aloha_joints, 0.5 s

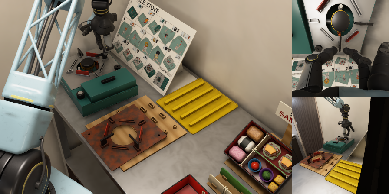R joints -16 51 16 79 -12 48 -32, 789 368 138, 4 8 -100, 40 91 9, 16, tips 0 -21 176, 30 120 161, 0 19 178, -30 124 158. Torso joints 588. Camera -116 -457 969, 61 41 -68, 56 -83 1
[-0.284, 0.885, 0.274, 1.379, -0.217, 0.832, -0.566, 0.11, 0.000, -0.021, 0.176, 0.030, 0.120, 0.161, 0.000, 0.019, 0.178, -0.030, 0.124, 0.158, 0.588]

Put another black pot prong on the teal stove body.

[-0.261, 0.732, 0.203, 1.654, -0.161, 0.675, -0.363, 0.13, 0.000, -0.023, 0.176, 0.030, 0.125, 0.157, 0.000, 0.021, 0.178, -0.030, 0.124, 0.158, 0.588]
